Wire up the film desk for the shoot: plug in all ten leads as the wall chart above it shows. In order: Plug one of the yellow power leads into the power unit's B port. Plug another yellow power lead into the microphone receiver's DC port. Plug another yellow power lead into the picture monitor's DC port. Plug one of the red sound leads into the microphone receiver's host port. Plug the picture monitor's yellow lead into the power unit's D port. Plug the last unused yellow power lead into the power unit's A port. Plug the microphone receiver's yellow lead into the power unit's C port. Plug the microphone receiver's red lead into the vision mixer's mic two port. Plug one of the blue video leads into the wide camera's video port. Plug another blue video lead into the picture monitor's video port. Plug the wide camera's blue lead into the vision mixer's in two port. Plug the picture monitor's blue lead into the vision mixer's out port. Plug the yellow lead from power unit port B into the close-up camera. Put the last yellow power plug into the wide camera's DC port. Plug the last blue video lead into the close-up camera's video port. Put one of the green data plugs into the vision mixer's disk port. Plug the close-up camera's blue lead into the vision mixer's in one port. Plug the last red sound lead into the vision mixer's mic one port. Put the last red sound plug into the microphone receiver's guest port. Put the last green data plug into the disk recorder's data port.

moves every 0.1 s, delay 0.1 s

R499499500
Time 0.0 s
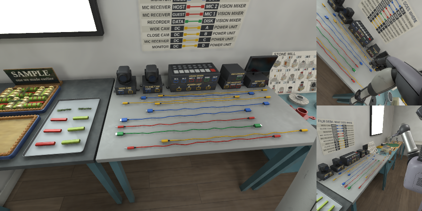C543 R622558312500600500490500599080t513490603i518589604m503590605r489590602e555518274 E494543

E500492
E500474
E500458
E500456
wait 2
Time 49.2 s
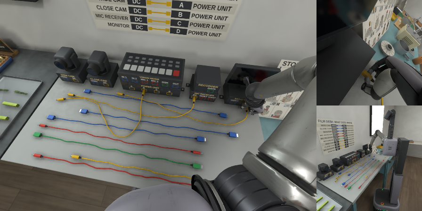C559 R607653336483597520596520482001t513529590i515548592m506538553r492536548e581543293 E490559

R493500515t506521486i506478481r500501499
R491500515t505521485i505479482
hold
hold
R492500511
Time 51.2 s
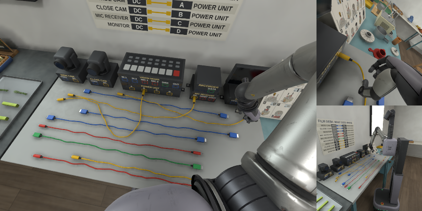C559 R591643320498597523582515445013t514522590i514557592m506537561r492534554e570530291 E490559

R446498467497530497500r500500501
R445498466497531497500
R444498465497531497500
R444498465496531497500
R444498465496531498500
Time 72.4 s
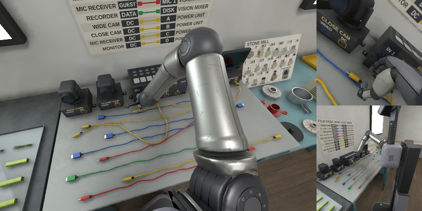C552 R475648363479598496484501599016t513518591i515558591m505537562r492534555e523543321 E465552

Rt501501500i500499500m500500501r500500501
Rt501505499i501496499m500500499r500500499
Rt500500501i499504501m500500501r500500501
hold
hold
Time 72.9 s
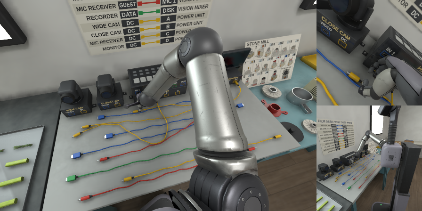C552 R475648363479598496484501599011t514522590i515555591m505537562r492534555e523543321 E465552

R491502497501498499500t500504500i500496501
R483505494501496497500
R475508492502495496500t500504500
R472511491502494496500t500503500i501494500
R473515492502494496500i501494500
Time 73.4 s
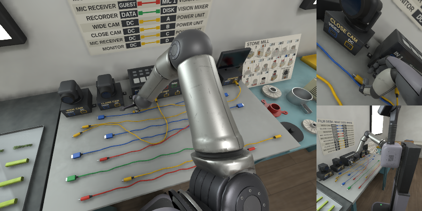C552 R470650362483598496480500598006t514526590i515553592m505537562r492534556e518544320 E465552

R477518493501495497500
R484518495t500502500
R491516495500498499500t500502500
R498510492t500503500
R502505488t500499499i500499499
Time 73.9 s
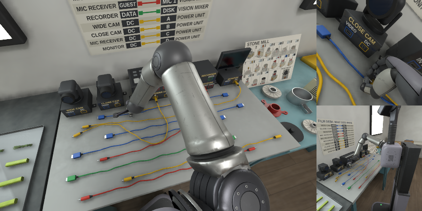C552 R463658360486599496475500597001t514529591i516548592m505537562r492534556e508550320 E465552

R504500484501500500500t501503498i501495497m500500499r500500499
R504499482t500502500i500499500m501500500
R504499482t500503499i500497499
R504499484t500504498i500497498m500500499r500500499
R503498488t500500499i500500499
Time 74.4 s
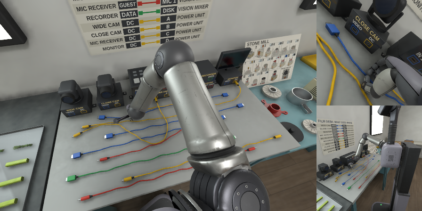C552 R464658354486599497474499597000t515532589i516545591m506537562r492534555e510550321 E465552

R502495493t500493501i499508501m499500500
R502489499t499489503i498513502m500500501r500500501
R504484503t499490503i498512501
R507482508499500501500t500494501m500500501
R510483511499500502500
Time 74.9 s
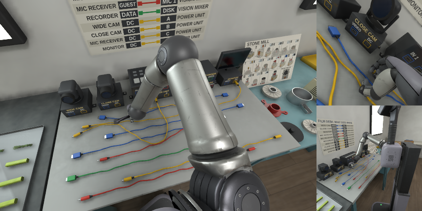C552 R466655353486599497474499597011t514523591i514556591m505537562r492534555e511547320 E465552

R513486513t500499499
R514488515500500503500
R515491516499500503500
R514492517499500503500
R514494516499500502500
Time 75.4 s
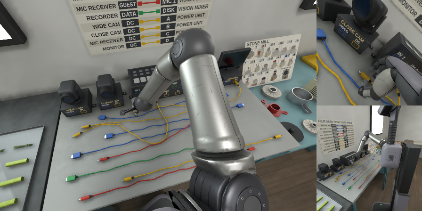C552 R471650359482598496474500597013t514521590i514558591m505537562r492534556e519543320 E465552

R514495515500500502500
R509496510
R505497505500500501500
hold
hold
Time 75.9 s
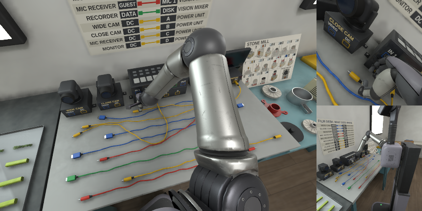C552 R475648364480598495474500597013t514521590i514558591m505537562r492534556e525544321 E465552

hold
R496506498
R492513497500501500500
R491520496
R492522497
R495520498
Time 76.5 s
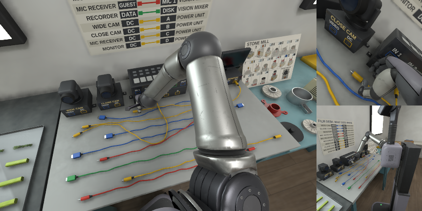C552 R473653363480598495475500597013t514521590i514558591m505537562r492534556e523548323 E465552

R498516498e503516506
R499510498
hold
hold
Rt500504500i500496500
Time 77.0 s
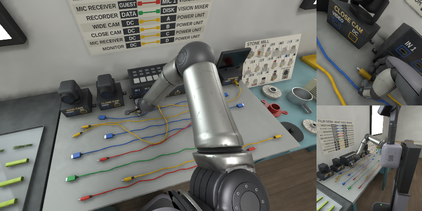C552 R472658363480598495475500597013t514521590i514558591m505537562r492534556e523553324 E465552

R500499499t500505500
Ri501495500
Ri501495500
Ri500495500
Rt500501500i500495500
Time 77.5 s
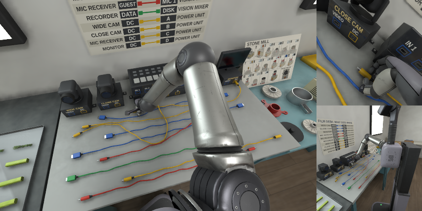C552 R472658363480598495475500597006t514526590i515553591m505537562r492534556e523553325 E465552

Rt500502500i500495500
Rt500503500i500499500
Rt501503498i501496498
Rt502512493i503488492m500500498r500500498
Rt503520487i505480485m500500497
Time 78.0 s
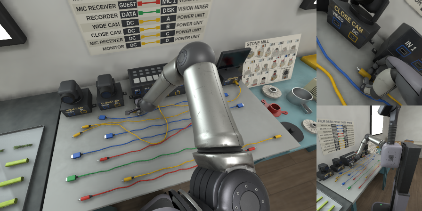C552 R472658363480598495475500597003t514527591i515549592m505537562r492534556e523553325 E465552

Rt503521486i505480484r500500497
Rt503522486i505479484m500500497
Rr500500498
Rm500500497r500500498
Rr500500498
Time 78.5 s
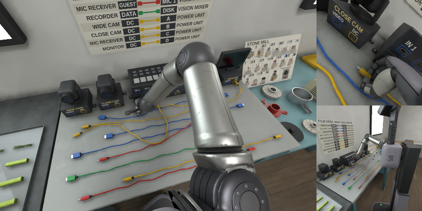C552 R472658363480598495475500597001t515529590i516548591m505537558r492534552e523553325 E465552

hold
Rt503522485i505478483m500500498r500500498
hold
R502492497500502500500
R507480493500505500500m500500498r500501498
R517472485499511500500
R530472476497519500500
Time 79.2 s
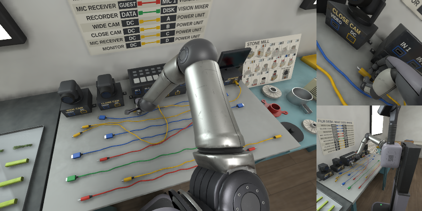C552 R474655362480598496478500598001t515529590i516548592m505537554r492534548e524550324 E465552

R540479471496525499500
R546487470496529499500i505478482m500501499r500501499
R548494474496530500500
R548497479496531500500
R548499485496530500500
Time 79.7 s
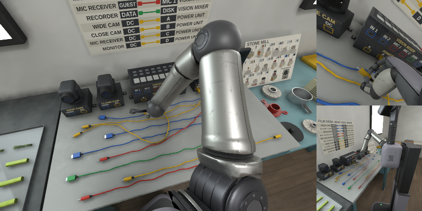C552 R491648351478598498515505599001t515529590i516547592m505538553r492536547e530539319 E465552

R547499491496530501500
R547499497496530501500e523497496
R546499503496530501500e523498496
R545499508496530502500e520497495
R542500513497530502500e516499496
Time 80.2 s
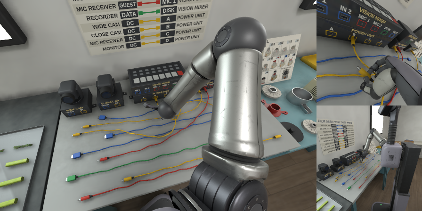C552 R510648350477597503555511583001t515529590i516547592m505538552r492536547e539537317 E465552

R540500516497530502500
R538499519497530502500
R535500522498530503500
R532501524498530503500
R528504527499528503500
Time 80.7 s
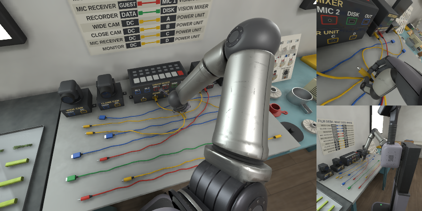C552 R527648358475596509584517551001t515529590i516547592m505538552r492536547e545537316 E465552

R521507528499523502500
R513508524499516502500
R506505515500509501500
R502502506
hold
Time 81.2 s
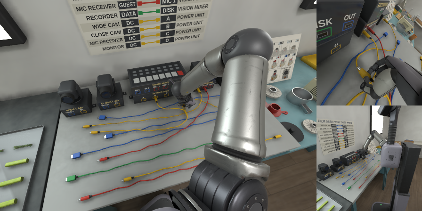C552 R534651367475596514594521526001t515529590i516547592m505538552r492536547e547543318 E465552

R500499499500500500500
hold
hold
hold
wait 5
R498503507
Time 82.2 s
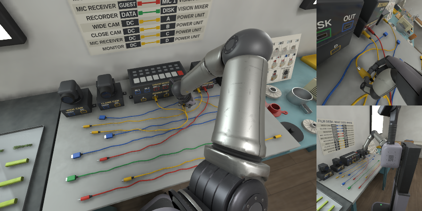C552 R534651367475596514594521526001t515529590i516547592m505538552r492536547e547543319 E465552

R497506515500499500500
R495508523
R494508527500498500500
R494506528
R494504527
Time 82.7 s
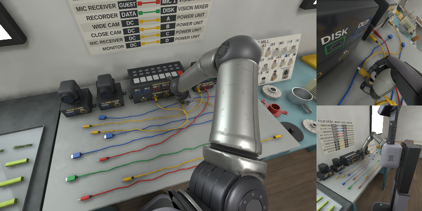C552 R532654376475596514594521527001t515529590i516547592m505538552r492536547e544549322 E465552

R494502522
R495500518500500500500
R496499513
R496499511
R496499509
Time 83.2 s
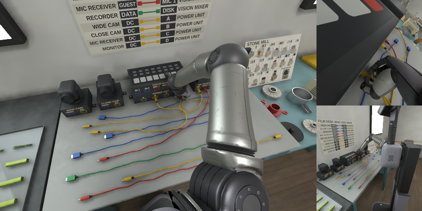C552 R531655384475596513594521527001t515529590i516547592m505538552r492536547e542553324 E465552

R495499508
R494499509
R493500510t503521486i506478481
R491500511
R489500511
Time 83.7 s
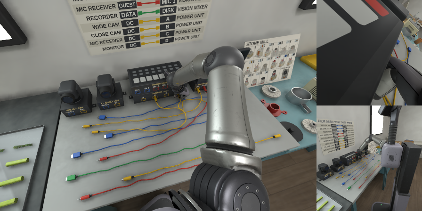C552 R530655387475596513594521527001t513529590i515548592m505538552r492536547e541556326 E465552

R487499510
R486500508t504522485i505478482
hold
hold
hold
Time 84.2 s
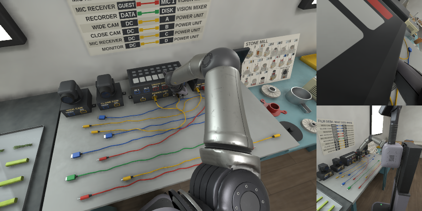C552 R528655388475596513594520526000t513530589i515549592m505538552r492536547e538557327 E465552

hold
R496499502500499500500t504516491i504481488
R502498499500500500500t501506497i501492497
R503498498t500499500i500500501
R504497496t500498500i500502500
R510489489500502499500t500497499i500503499
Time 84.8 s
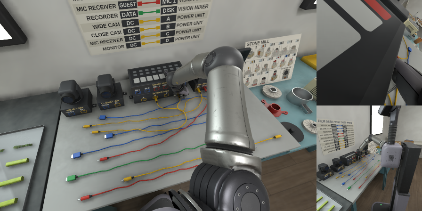C552 R530654387475596514594521526002t513529590i515550593m505538552r492536547e541556325 E465552

R520480481500506499500t500496500i500503499
R535475471501514498500t500491501i499508499m500499504r500499504
R548477464501520497500t501495501i499504500m500500505r500498505
R557484461500526496500i499504500m500500505r500498506e527478482
R561490460500528496500i500501500m500500505r500499505e525483483
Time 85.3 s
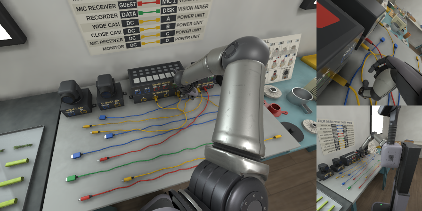C552 R542647377480596518598518510013t513521590i514557592m505537556r492534551e549548320 E465552

R563494461499529496500m500500504e524487484
R564496461499529496500m500499504r500500502
R564497462499529496500
R564498461499528496500r500500501
R564498462499527496500
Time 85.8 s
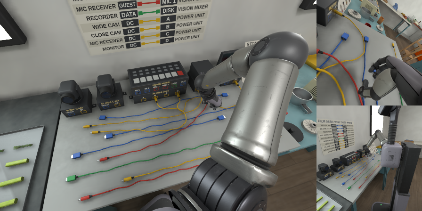C552 R569645362494597523594513470013t514521590i514558592m505536562r492534555e559542313 E465552

R564498462498526496500e509495491
R564498462498526496500e503496495
R564497463498526496500e500499499
R564497464498526497500e505504499
R564497464498527497500e509509500
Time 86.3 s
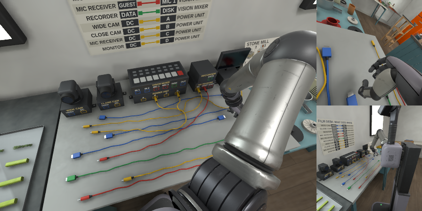C552 R597645346507598521577508436013t514521590i514558592m505536562r492534555e563540309 E465552

R564497463497528497500e517514497
R564498463497529497500e523520495
R563500464497530497500
R560503466497529497500
R549509471497525498500
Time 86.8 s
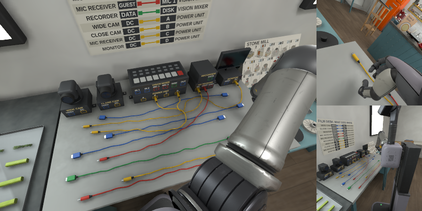C552 R624644330517598512544503410013t514521590i514558592m505536562r492534555e570545307 E465552

R536513478497519499500
R521511487498511499500
R509506494499505499500
hold
hold
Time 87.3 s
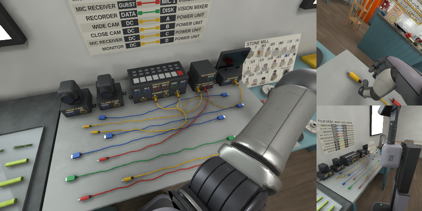C552 R637648323520598504524500403013t514521590i514558592m505536562r492534555e578558305 E465552

R499499499
hold
hold
R503506501
R506512502501499500500
R508520501
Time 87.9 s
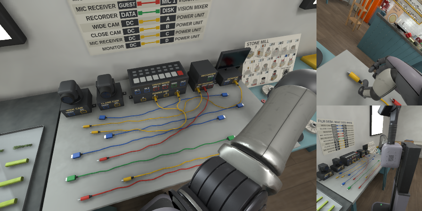C552 R637649323520598505524500403013t514521590i514558592m505536562r492534555e579558305 E465552

R507522501
R504520500
R502515500e502518501
R500509500e500511501
R499504499
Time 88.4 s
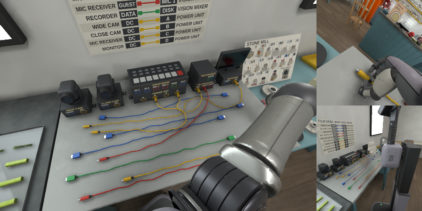C552 R640658324520598505525500403013t514521590i514558592m505536562r492534555e581568305 E465552

hold
Rt501504500i501496500
Ri501495500
Ri500495500
Rt500502500i500495500
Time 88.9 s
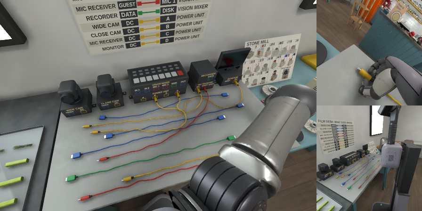C552 R640658324520598506525500403009t514524590i515555592m505536562r492534555e581568305 E465552

Rt500502500i500495500
Ri501495500
Rt500502500i501495500
Rt500502499i501496498
Rt501512494i502488492m500500498r500500498
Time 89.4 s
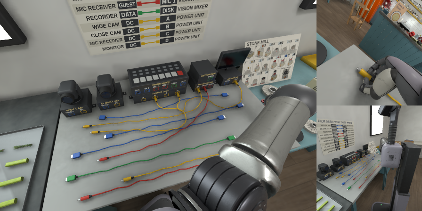C552 R640658324520598506525500403003t515526590i515549592m505536562r492534555e581568305 E465552

Rt503520487i504482485m500500497
Rt503522486i504481484r500500497
Rt504523486i504479484m500500497
Rt503523486m500500497r500500498
Rr500500498
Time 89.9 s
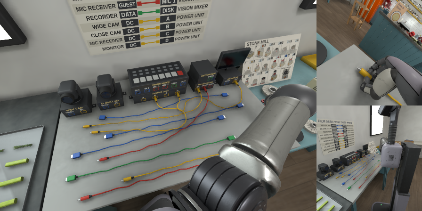C552 R640658324520598506525500403001t515529589i516547591m505536559r492534553e581568305 E465552

Ri505479483m500500497r500500498
hold
Rm500500497r500500498
hold
hold
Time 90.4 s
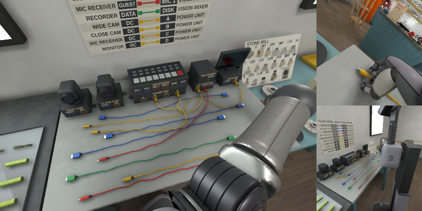C552 R640658324520598506525500403000t515529590i516547592m505536554r492534550e581568305 E465552

R498499500m500501499r500501498
hold
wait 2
R489486502500496500500t504522485r500501500
R477474505501492500500
R457470508502486500500
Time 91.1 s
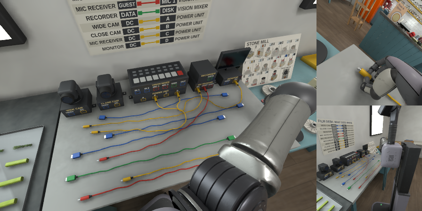C552 R638657324520598506527500404001t515529590i516547592m505537553r492535547e580567305 E465552

R440474509503482501500
R429483510503478502500
R424490511502477502500
R422495511502476502500
R421497511502477502500
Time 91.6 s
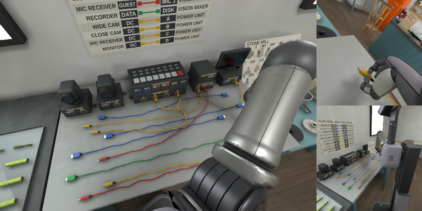C552 R613648330516598515553505415001t515529590i516547592m505537553r492535547e566545310 E465552

R421498512502478503500
R421499512501478503500e452484509
R422499512501479503500e451487508
R422500512501479503500
R422500512501480503500
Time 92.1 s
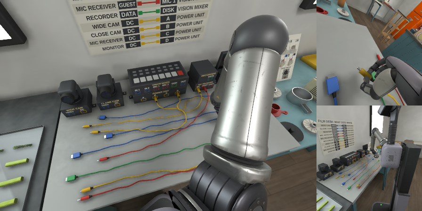C552 R580648335507597522577508437001t515529590i516547592m505537553r492535547e546535314 E465552

R422500512501480503500
R422499512501480503500
R422499512501479503500
R422499512501479503500e460498496
R422499512501479503500
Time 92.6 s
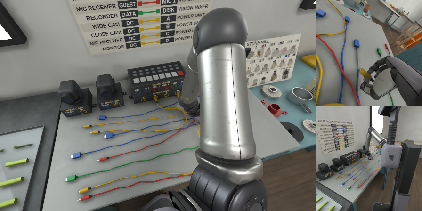C552 R547648341497597524592512462001t515529590i516547592m505537553r492535547e528533315 E465552

R422499512501478503500
R422499512501478504500
R423500513500477504500
R423500514500476504500
R424501515500476504500e474511498
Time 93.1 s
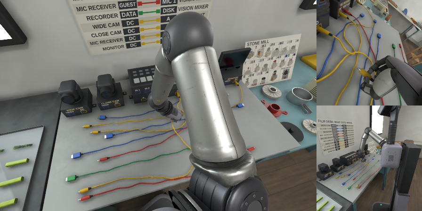C552 R511648348484597521598517497001t515529590i516547592m505537553r492535547e512535313 E465552

R426502516500476504500
R437505517500480503500
R452507518500485502500
R471506513500491502500
hold
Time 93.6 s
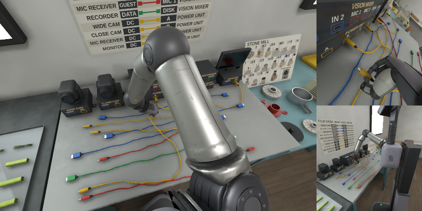C552 R487650355476596515595520523001t515529590i516547592m505537553r492535547e504541314 E465552

R496501501
hold
hold
R500499499
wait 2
R501499499
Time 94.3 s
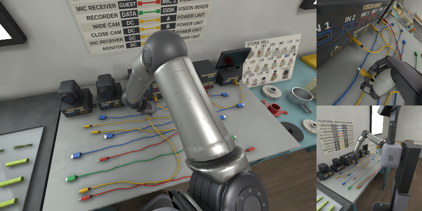C552 R486651356475596515595521524001t515529590i516547592m505537553r492535547e504542315 E465552

hold
hold
hold
R499502506
R497505513500499499500
R496508521
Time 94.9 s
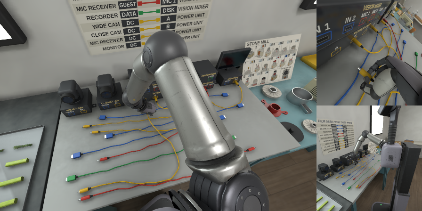C552 R486651357475596515595521524001t515529590i516547592m505537553r492535547e504542315 E465552

R495509526
R494507527500499500500
R493504526
R494501521
R495500517
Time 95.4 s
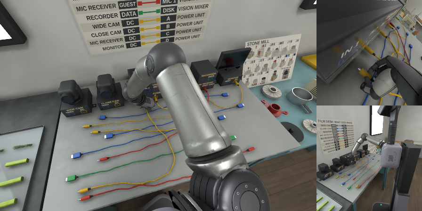C552 R483654368475596514595521525001t515529590i516547592m505537553r492535547e505551319 E465552

R496499513
R497499511501500500500
R497499509
R496499507
R495499508
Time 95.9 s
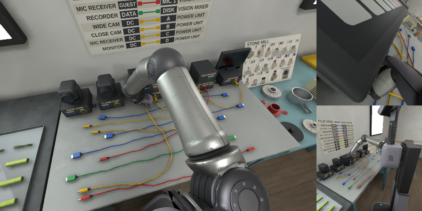C552 R482655373475596514595521525001t514529590i516547592m505537553r492535547e505554321 E465552

R493500509
R492500510
R490500510
R489499510
R488499508
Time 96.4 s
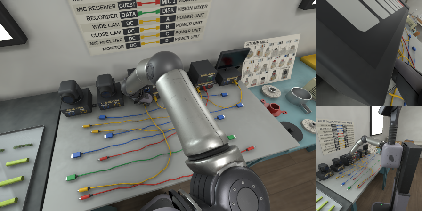C552 R481655375476596514595520525001t514529589i515548592m505537553r492535547e504557322 E465552

R489500506
R489500506
hold
hold
hold
R497499502500499500500t502511494i503487493
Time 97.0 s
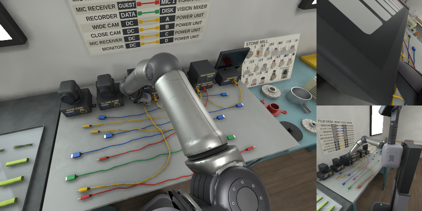C552 R480655376476596514595520524000t514530589i515549592m505537553r492535547e503558322 E465552

R503498498500500500500t500499500i500499500e500491498
R504498497500500499500t500498500i500501500
R503497495500499499500t500497500i500502500
R500486487500495499500t500497500i500503500
R496475479501490499500t500492500i499507499m500500502r500499502
